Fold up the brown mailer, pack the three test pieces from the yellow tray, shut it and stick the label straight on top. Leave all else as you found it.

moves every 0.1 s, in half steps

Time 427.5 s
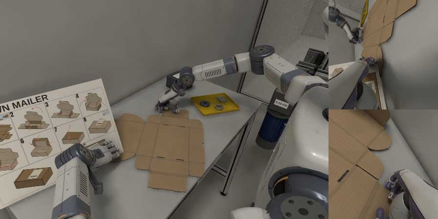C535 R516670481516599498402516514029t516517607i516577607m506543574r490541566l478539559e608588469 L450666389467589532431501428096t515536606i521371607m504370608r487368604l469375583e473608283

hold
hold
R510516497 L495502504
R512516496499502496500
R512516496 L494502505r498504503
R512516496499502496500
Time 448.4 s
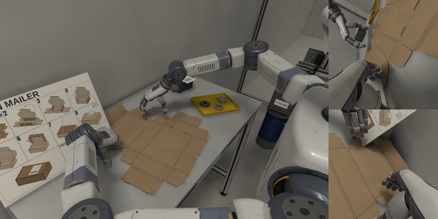C535 R498654460507600498400507495080t515498624i521592626m504592625r488593621l472594608e599583467 L454663407475592530435507424080t515502624i521407626m504406626r488406622l472405607e473607300

R447496480500474507500t500505500 L516496518501498494500t500498500i500501500
R446494481502474506500t500506501i500497500m500498500 L517496520t500492501i500505500m500503499
R447496480501474504500t500502500i500499500m499500500 L517496520499498496500t500498500i501500500m499500499
R447494480499472506500m500501500 L518496517499500496500i500498500
R448496481500474507500i500501500m500501500e456516481 L518496517501498494500
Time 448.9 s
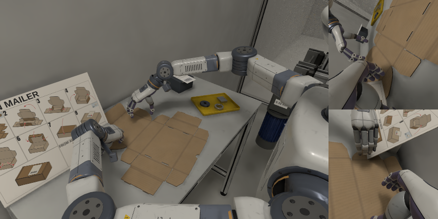C535 R484653455503600500404502472074t515503624i521591626m504592625r488593621l472594608e587588464 L459662412478593530436509424076t515499624i521407626m504407625r488406622l472405607e474607303

R456504485502480506500t500499500e461514482 L519496518
R469514489501486504500e466518485 L519496518502498496500t500501500
R485526494498492501500e480520490 L518496517499498496500
R494534499 L516496518499498496500
R498538501 L504496519500500497500
